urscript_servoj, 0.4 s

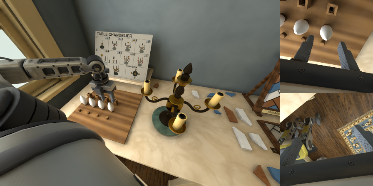R joints 24 116 14 110 129 -115 26, 250 -390 441, 0 0 -100, 0 -100 0, 110. L joints 104 99 -114 126 -98 83 48, 284 402 125, 0 0 -100, 35 -94 0, 51. Torso joints 473. Base. Head 36 44. Camera 106 49 510, 58 43 -69, 59 -80 0
servoj([0.4178, 2.0183, 0.2400, 1.9122, 2.2514, -2.0069, 0.4575]) # right
rq_move(0) # right
servoj([1.8077, 1.7326, -1.9865, 2.2052, -1.7083, 1.4461, 0.8421]) # left
rq_move(136) # left
set_torso([0.473])
set_base([0.000, 0.000, 0.0000])
set_head([0.6365, 0.7618])

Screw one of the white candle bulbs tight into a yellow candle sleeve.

servoj([1.7339, 1.7003, -2.0512, 2.1720, -1.7712, 1.3205, 0.8461]) # left
